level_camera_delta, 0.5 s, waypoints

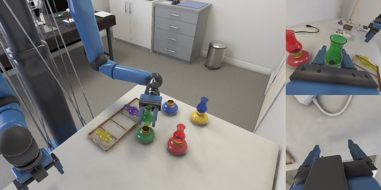R -324 601 274, 0 100 0, -65 0 -76, 94. L 15 550 490, -19 26 -95, -98 0 19, 46. Base. Camera 654, 0 64 77, 100 0 0

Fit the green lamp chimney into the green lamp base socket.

R500499500 L494514490500504500491 B500499500
